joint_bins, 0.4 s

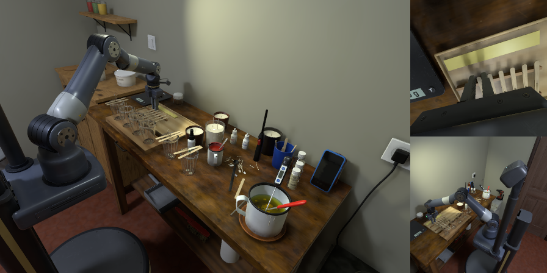R joints -22 57 55 0 68 23, 607 223 32, 0 0 -100, -2 -100 0, 16. Torso joints 532. Base. Camera -57 -816 618, 61 58 -54, 71 -70 4

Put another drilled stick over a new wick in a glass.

128 129 128 128 127 128 37 128 128 128 128
